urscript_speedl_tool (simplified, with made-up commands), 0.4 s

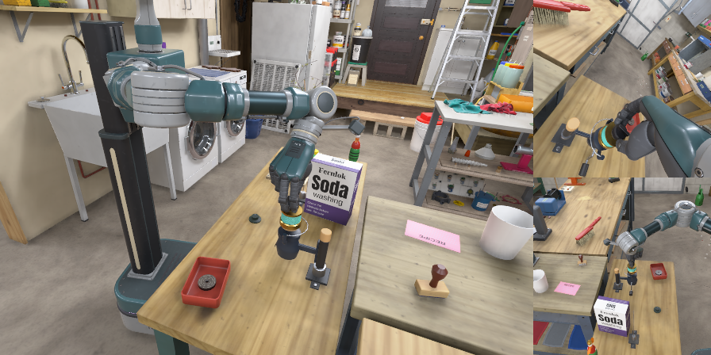R 78 364 546, 1 100 0, -52 1 -86, 22, tips 6 28 124, 26 63 125, 10 68 126, -10 43 56, -22 42 51. Camera 558, 2 49 87, 100 -5 0

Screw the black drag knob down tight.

speedl(in_tool([-0.002, 0.001, -0.028, 0.00, 0.00, 0.00]), a=5)
rq_move(157)
set_thumb([0.008, -0.026, -0.001])
set_index([0.000, 0.028, -0.001])
set_middle([-0.002, 0.022, -0.002])
set_ring([0.000, -0.002, 0.007])
set_little([0.000, -0.002, 0.005])
